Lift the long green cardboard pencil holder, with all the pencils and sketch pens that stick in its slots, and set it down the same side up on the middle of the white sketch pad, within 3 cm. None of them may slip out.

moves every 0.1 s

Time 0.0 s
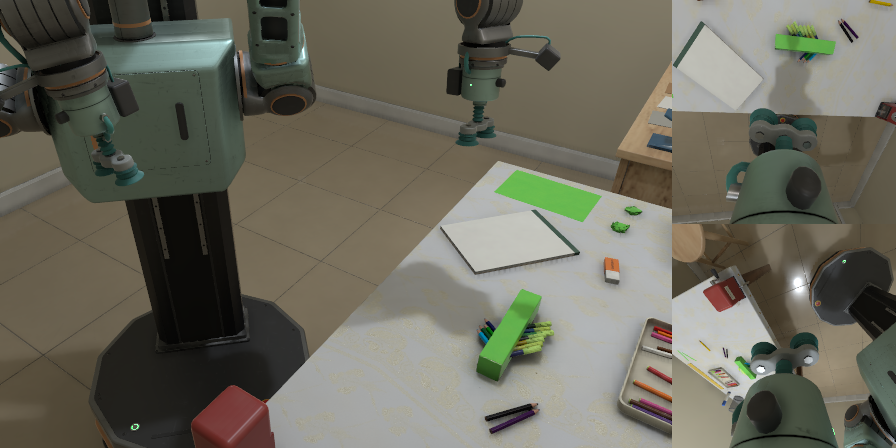C534 R440580391518598502426512567040e362519421 L553590437503599486431492428040e482517446

hold
L502500496498499498500
L505501488496499494500
L508505479494498490500
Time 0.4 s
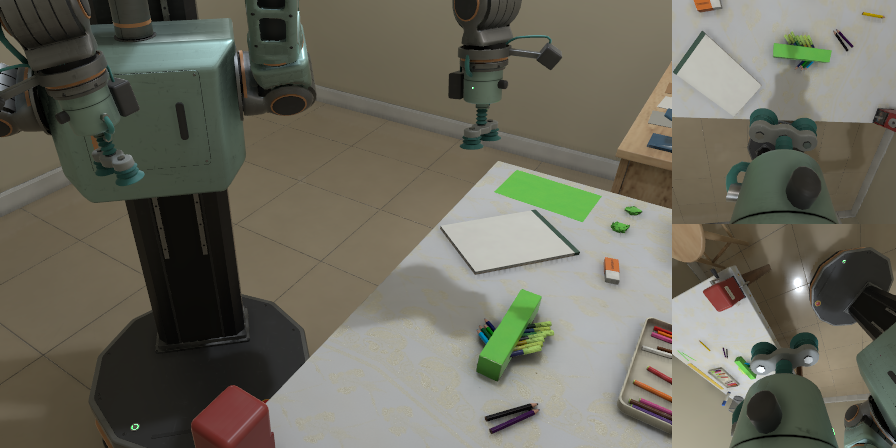C534 R440580391518598502426512567040e362519421 L555591434509598482431493428040e481517445

L510510473491497487500
L511516470489496486500
L512522469489496485500
L512527471490496487500
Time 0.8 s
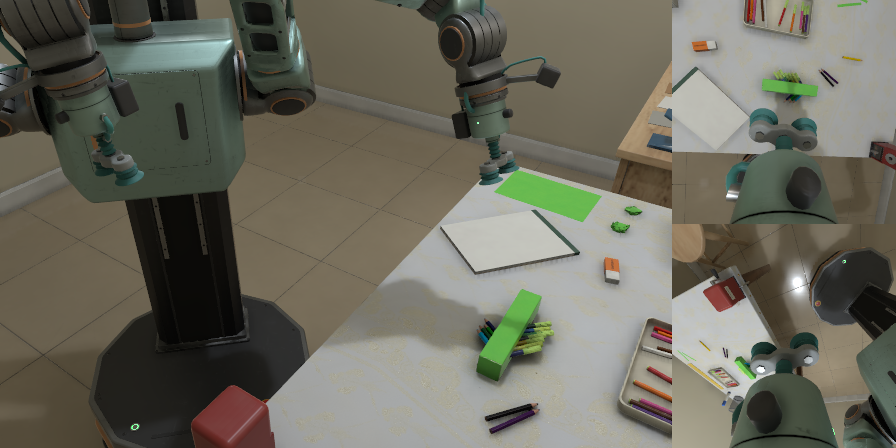C534 R440580391518598502426512567040e362519421 L560598421530590469434496425040e476523438

L511531473492496490500
L510534475496497496500
L509536478501497502500
L508538481506497507500
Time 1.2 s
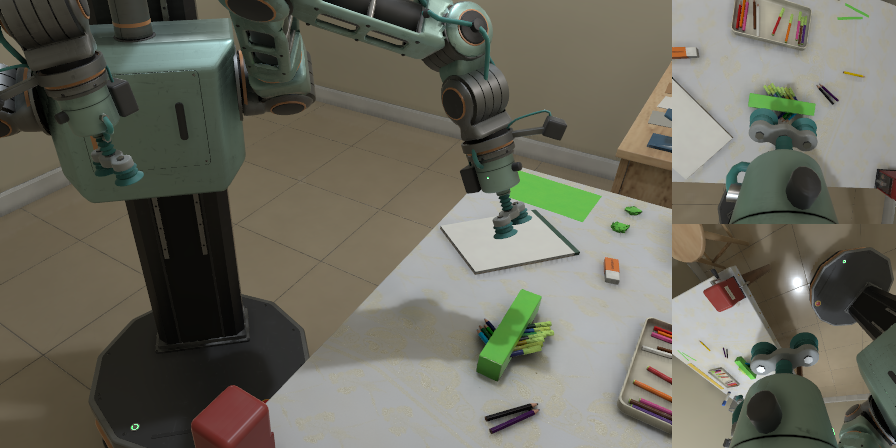C534 R440580391518598502426512567040e362519421 L565613410533589469438496422040e479533429

L507539484509497511500e526524483
L505539487510497513500
L504540489511498513500
L503538491511498513500
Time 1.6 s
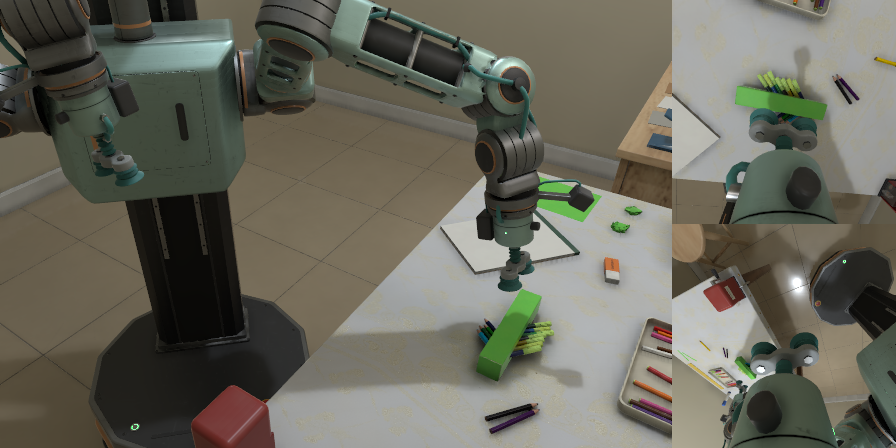C534 R440580391518598502426512567040e362519421 L567631405516598485441497419040e492543423

L502535494511498513500
L501527496510498511500
L501519498509498509500
L500510499506499506500
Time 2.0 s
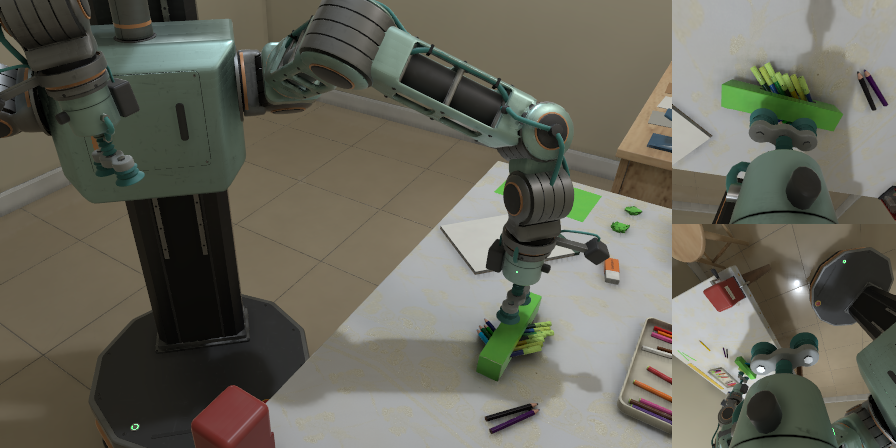C534 R440580391518598502426512567040e362519421 L568642403501600500444500417040e505551421

L500504500
hold
hold
L500500500
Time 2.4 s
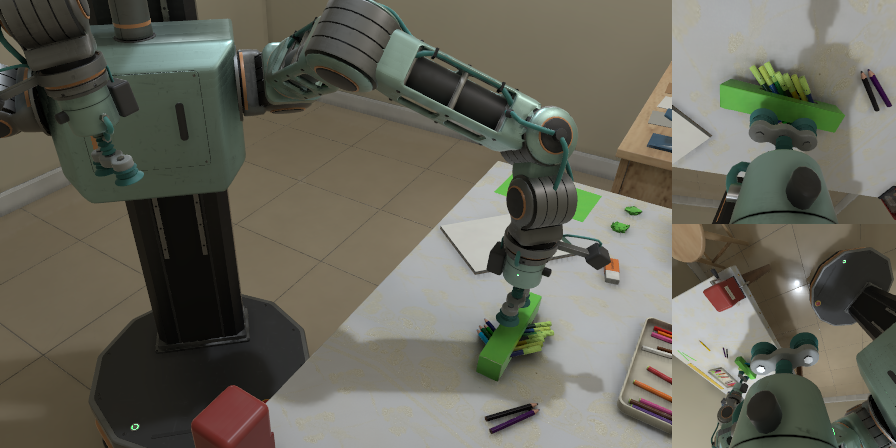C534 R440580391518598502426512567040e362519421 L568642403500600500444500417040e507552421

L501503500
L502507500
L502510500
L502511499
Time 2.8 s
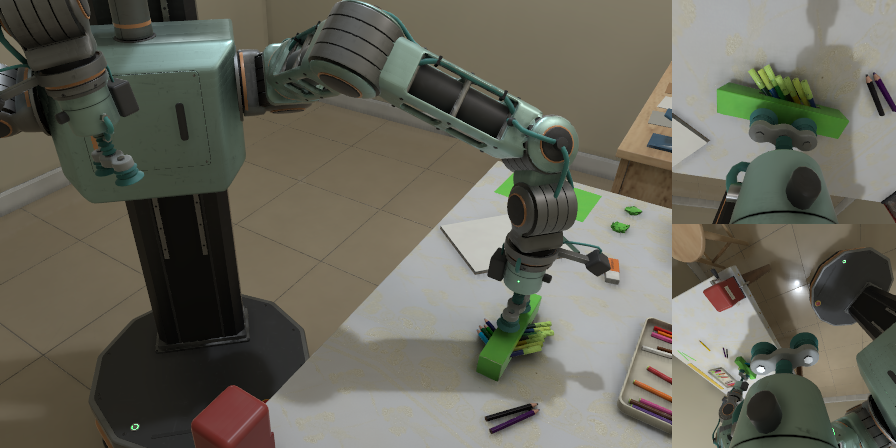C534 R440580391518598502426512567040e362519421 L568646403500600500444500417040e508554421

L501509499
L500507500
L499506500
L500505500
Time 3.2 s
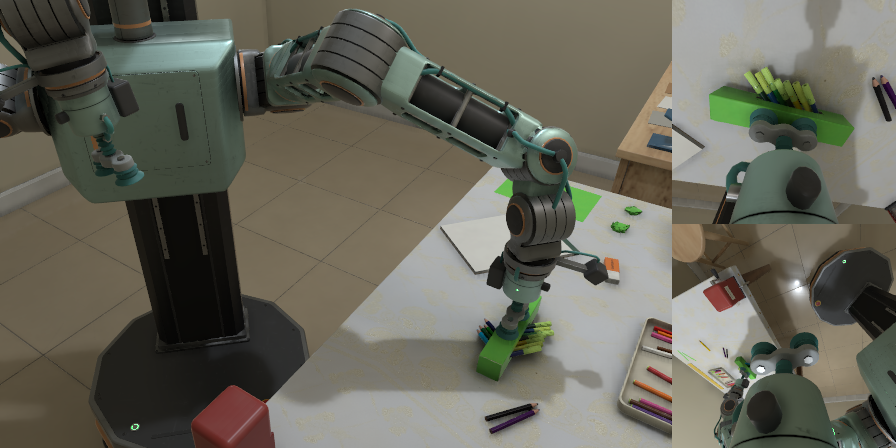C534 R440580391518598502426512567040e362519421 L569649403500600500444500417040e509556420

L500504500
L500503500
hold
hold
L500501500500500500460
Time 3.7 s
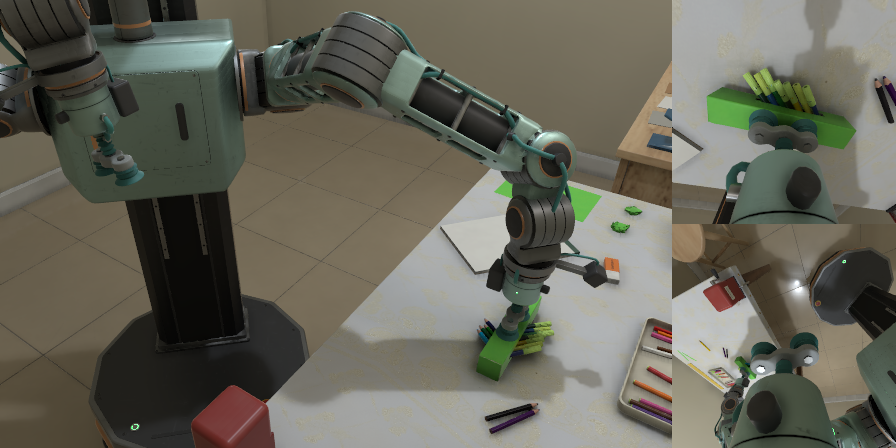C534 R440580391518598502426512567040e362519421 L569650403500600500444500417040e509557420

hold
hold
hold
hold
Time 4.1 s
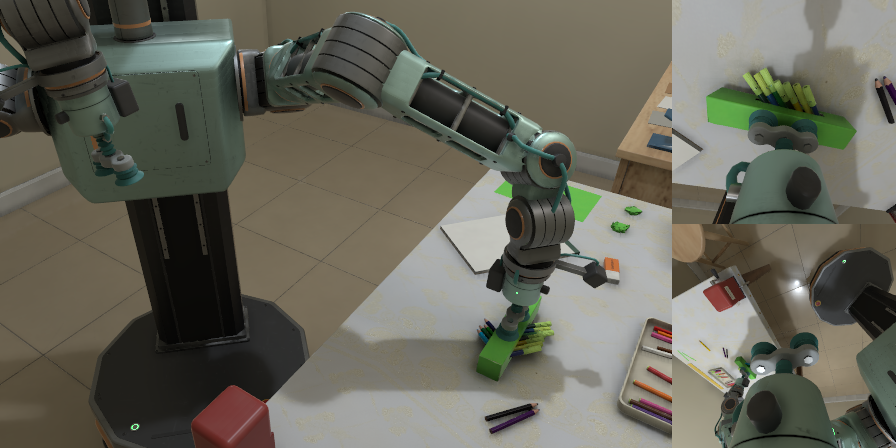C534 R440580391518598502426512567040e362519421 L569650403500600500444500417000e509557420

hold
hold
hold
L500493502
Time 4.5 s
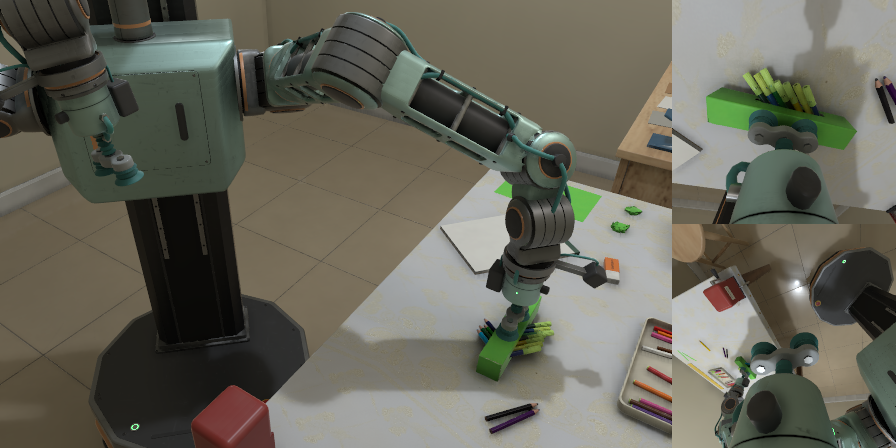C534 R440580391518598502426512567040e362519421 L569650403500600500444500417000e509557420

L501486504
L502481510
L504478518
L507479528
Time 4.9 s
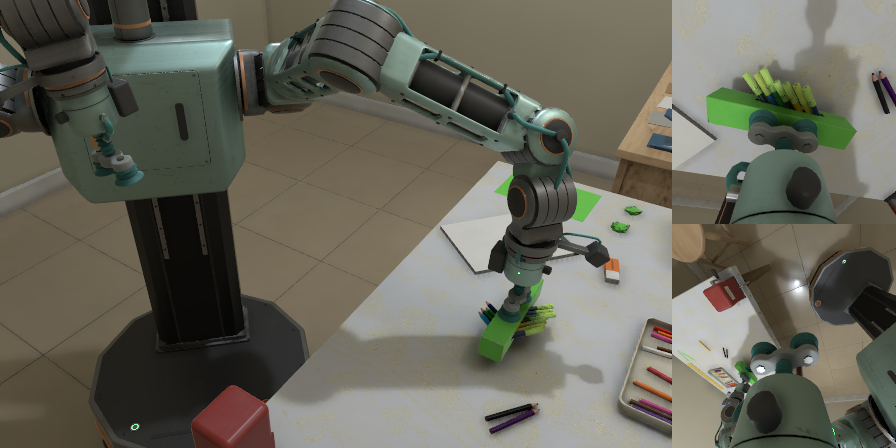C534 R440580391518598502426512567040e362519421 L569643407500600500444500417000e508552422

L509481536
L511485542
L512489547500500500500
L512493549
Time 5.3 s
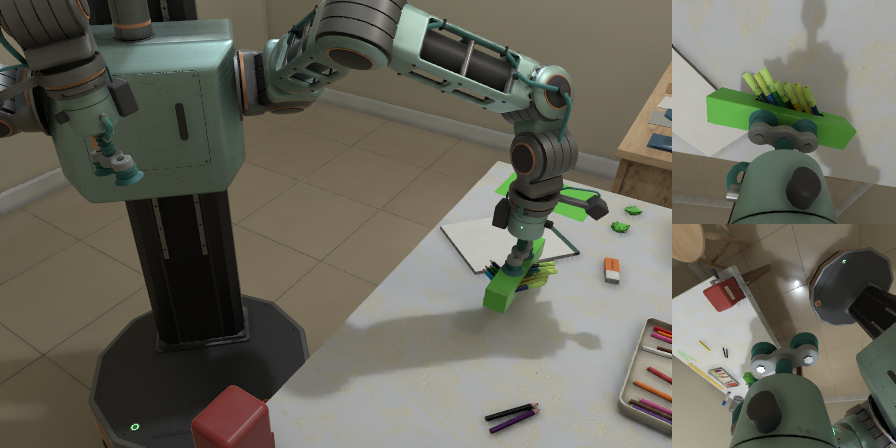C534 R440580391518598502426512567040e362519421 L574636425500600500444500417000e510546426

L512496551
L512500551
L513503549
L512507548
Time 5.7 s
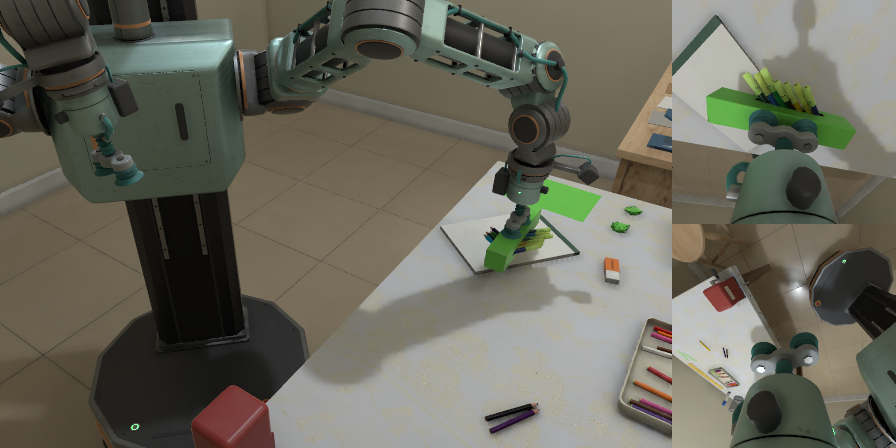C534 R440580391518598502426512567040e362519421 L578635448500600500444500417000e518545431

L511511545e525525499
L510514538e525554485
L508517530e525571483
L505517518e519558491
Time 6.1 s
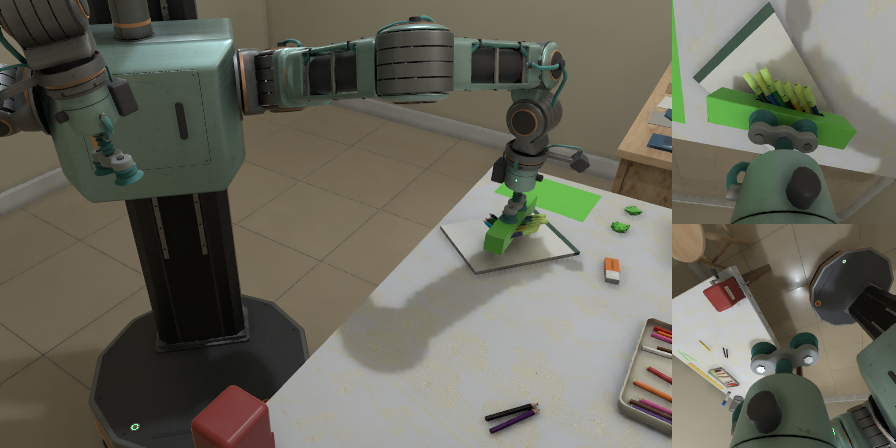C534 R440580391518598502426512567040e362519421 L582641464500600501444501417000e528565427

L503514509e511531498
L501508504499499500500e505510501
Le501502500
hold
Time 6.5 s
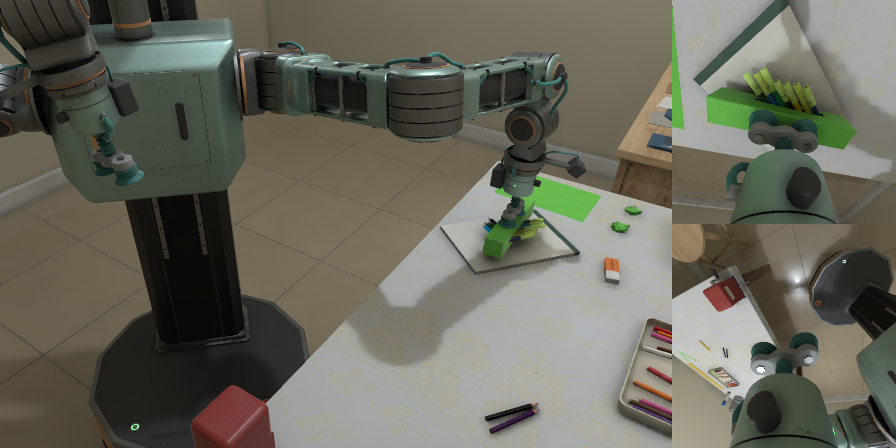C534 R440580391518598502426512567040e362519421 L583645467500600500445500417000e531573427

hold
hold
L501501499
L501502497e499494501
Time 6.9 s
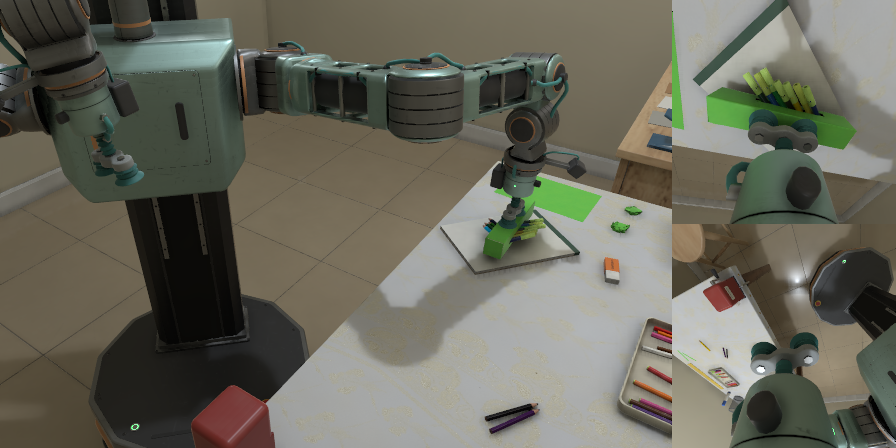C534 R440580391518598502426512567040e362519421 L583645466500600500445500417000e531573427

L502503496500501500500e499491502
L502503496e499491502
L501504498e499493501
L500504499e500496501
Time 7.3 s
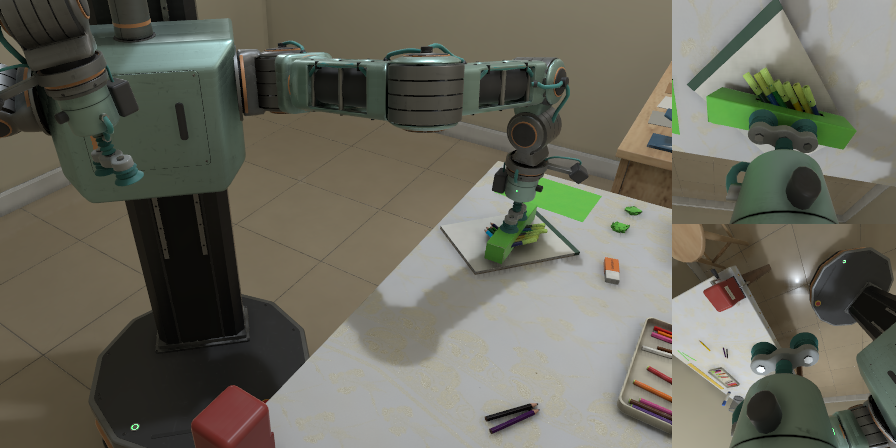C534 R440580391518598502426512567040e362519421 L584647465500600500444500417000e531569428

L500504500e500497501
L500504500e501497502
L500504500e501500501
L500505500
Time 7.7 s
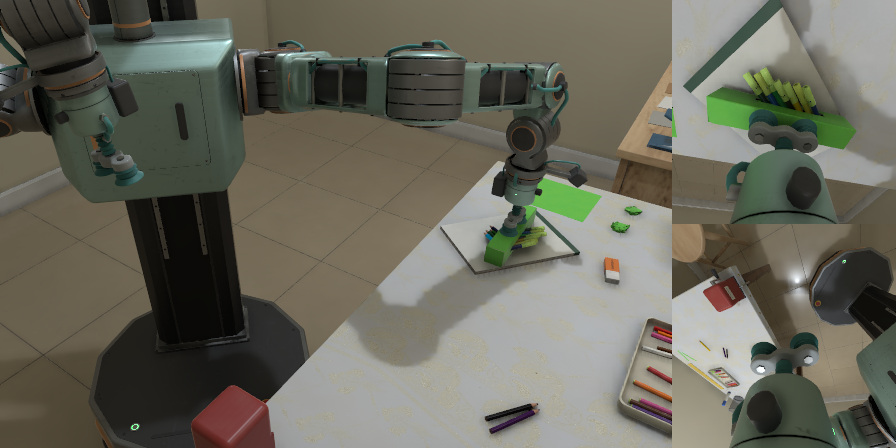C534 R440580391518598502426512567040e362519421 L584648465500600500444500417000e531568428

L500499500
L500499500
hold
hold
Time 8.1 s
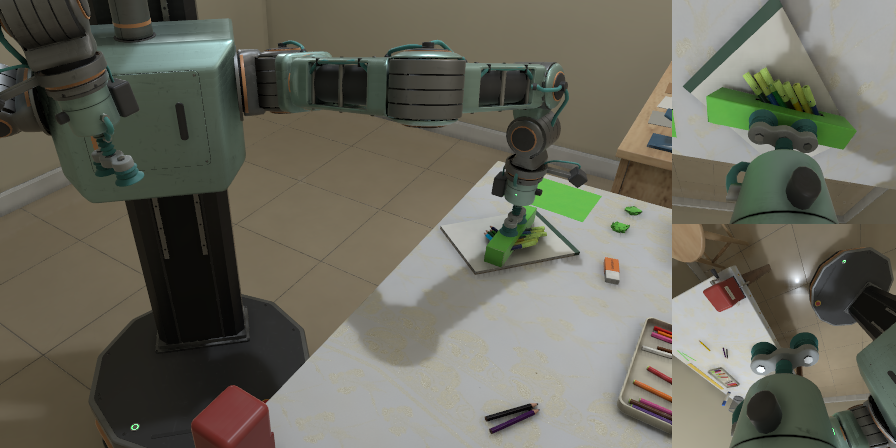C534 R440580391518598502426512567040e362519421 L584648465500600500444500417000e531568428

hold
hold
L500500500500500500530
hold
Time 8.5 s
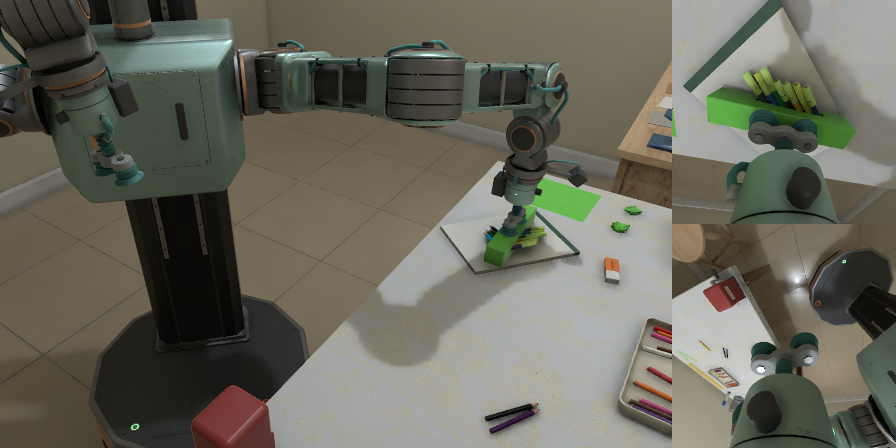C534 R440580391518598502426512567040e362519421 L584648465500600500444500417000e531568428

hold
hold
hold
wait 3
L500499500
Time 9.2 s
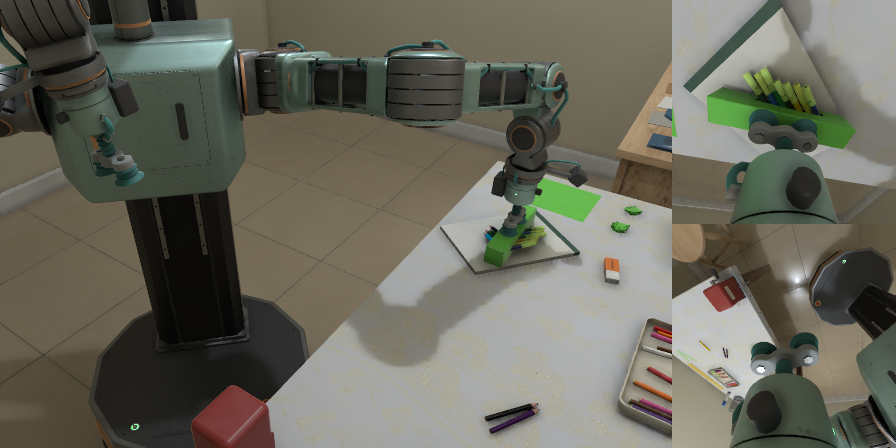C534 R440580391518598502426512567040e362519421 L584648465500600500444500417040e531568428

L500496500
L500490500501500498500e496501497
L500484501502500495500e489504491
L499479501504500491500e482511485
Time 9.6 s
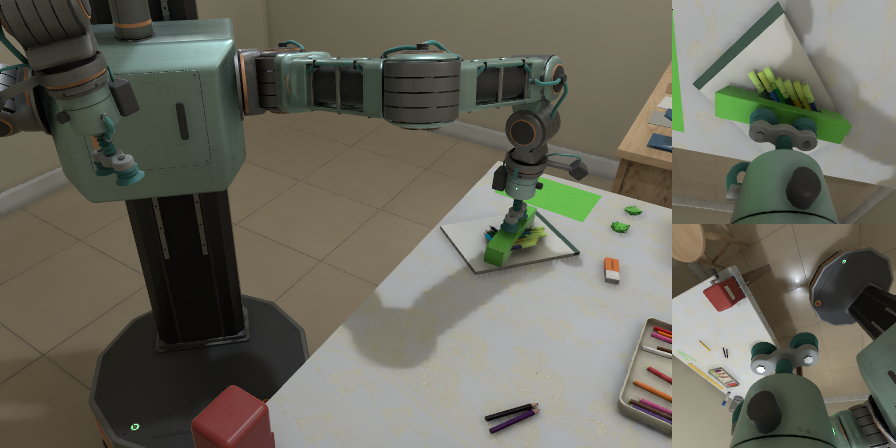C534 R440580391518598502426512567040e362519421 L584644465503600502444503417040e529569426

L498474501505500487500e475524478
L498473501507499484500e471530477
L497474500507499483500e468525479
L496475501507500483500e469525482
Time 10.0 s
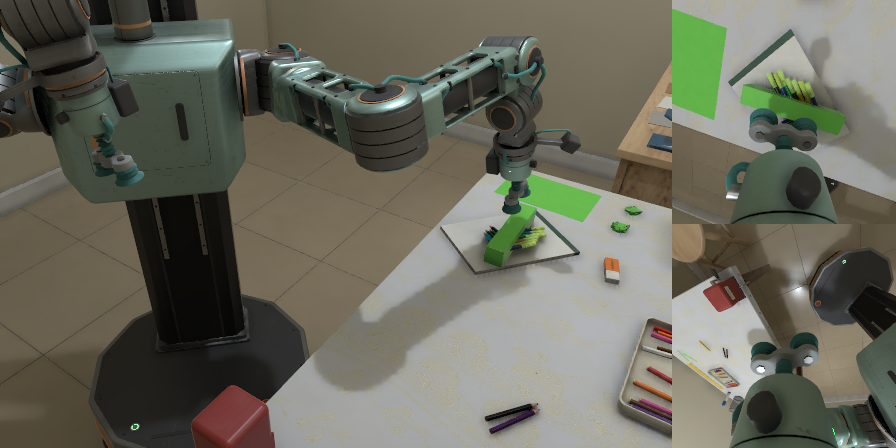C534 R440580391518598502426512567040e362519421 L583632465526596511448523418040e516579417

L495477502507500484500e472528485
L495482503507500485500e476530490
L496487503506500487500e481527492
L497491502504500492500e488519496
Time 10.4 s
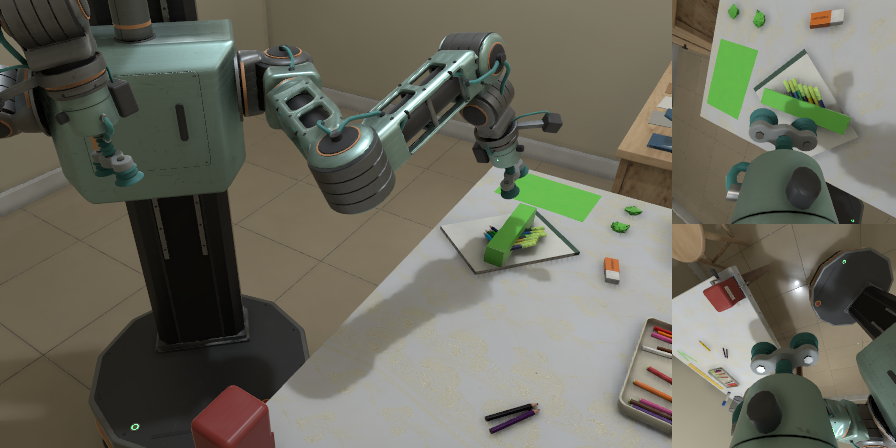C534 R440580391518598502426512567040e362519421 L580624466546587520455542421040e506591412

Le496508499
L500500500500500499500
hold
hold
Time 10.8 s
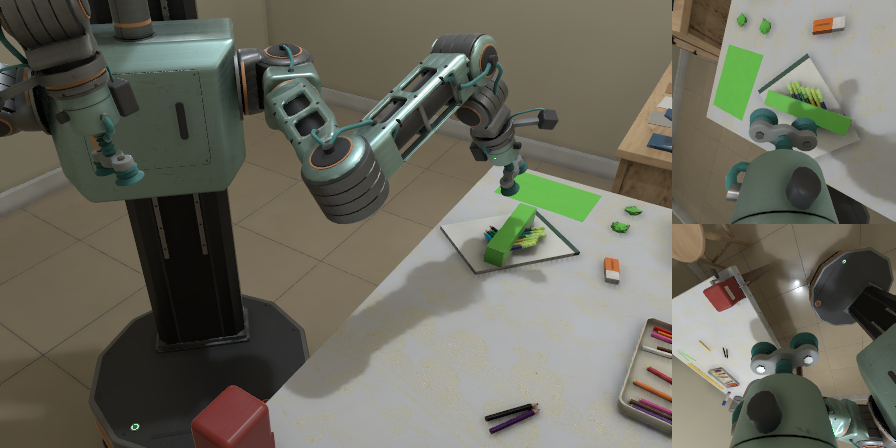C534 R440580391518598502426512567040e362519421 L580623466549585521456544422040e505593411

hold
hold
hold
hold
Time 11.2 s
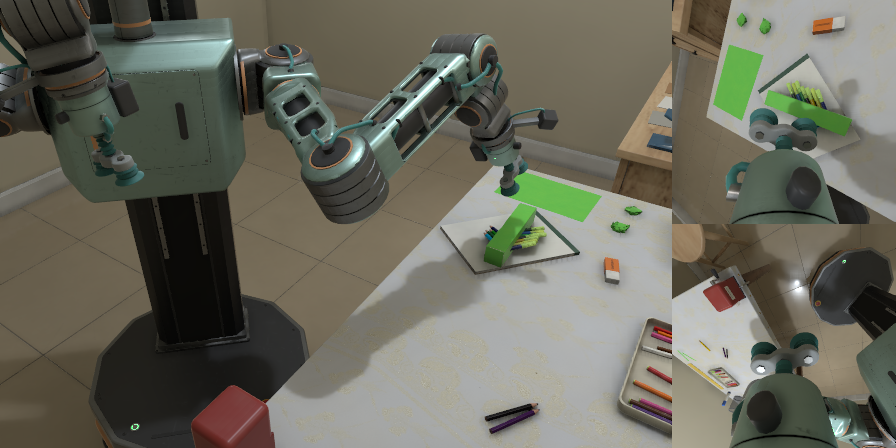C534 R440580391518598502426512567040e362519421 L580623466549585521456544422040e505593411

hold
hold
hold
hold
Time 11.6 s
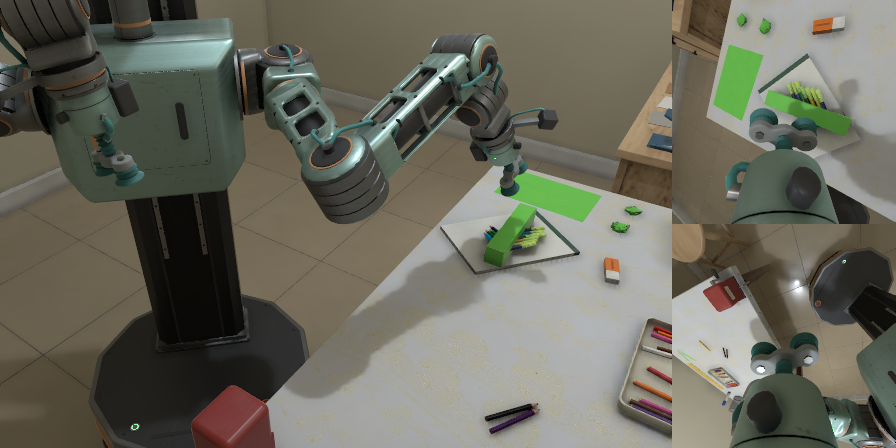C534 R440580391518598502426512567040e362519421 L580623466549585521456544422040e505593411

done
